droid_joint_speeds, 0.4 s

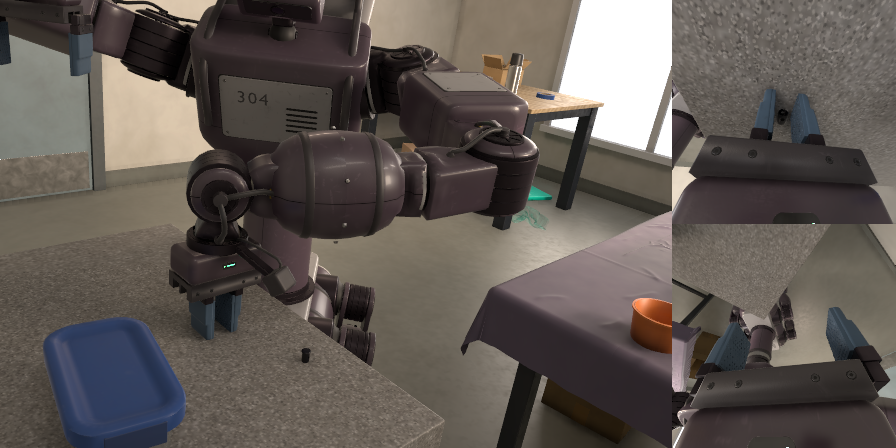R joints 124 92 -72 124 -63 98 -118, 537 -261 279, 0 0 -100, 0 -100 0, 94. L joints 101 40 -73 94 82 -87 -60, 668 5 13, 0 1 -100, 71 -71 0, 22. Torso joints 137. Camera 1301 146 411, -93 -1 -37, -6 99 11

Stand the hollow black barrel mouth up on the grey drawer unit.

[0.00, 0.00, 0.00, 0.00, 0.00, 0.00, 0.00, 0.00, 0.00, 0.00, 0.00, 0.00, 0.00, 0.00, 0.00, 0.89, 0.000]
